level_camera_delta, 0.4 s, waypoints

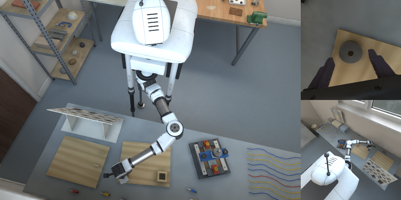R -134 1227 140, 0 100 1, -43 -1 90, 69. Base. Camera 1284, 3 87 49, 100 -3 0

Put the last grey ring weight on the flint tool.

R500532500 B500500500
